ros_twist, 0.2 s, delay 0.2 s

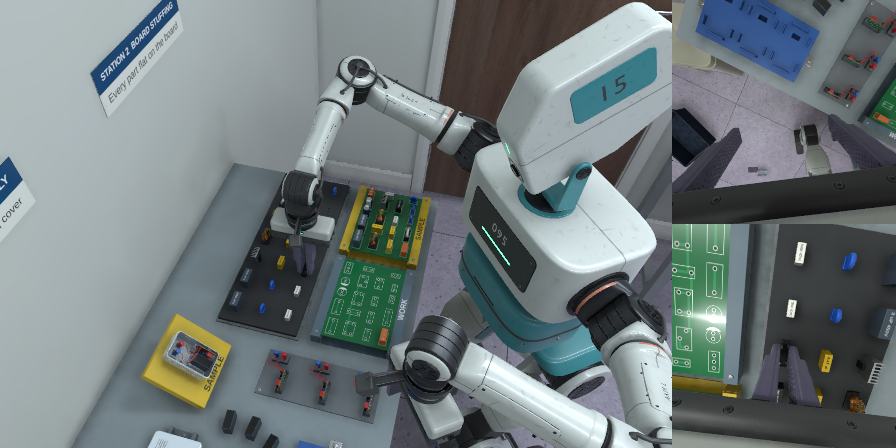R 463 -229 15, 0 0 -100, 82 -57 0, 12. L 436 251 190, 0 0 -100, 0 -100 0, 128. Base. Camera 659 508 1040, -23 -62 -75, -94 34 0

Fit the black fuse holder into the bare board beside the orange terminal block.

right_twist: {linear: {x: -0.025, y: 0.041, z: 0.089}, angular: {x: 0.00, y: 0.00, z: 0.00}}
right_gripper: {position: 0.009}
left_twist: {linear: {x: 0.000, y: 0.000, z: 0.000}, angular: {x: 0.00, y: 0.00, z: 0.00}}
left_gripper: {position: 0.128}
cmd_vel: {linear: {x: 0.000, y: 0.000}, angular: {z: 0.00}}
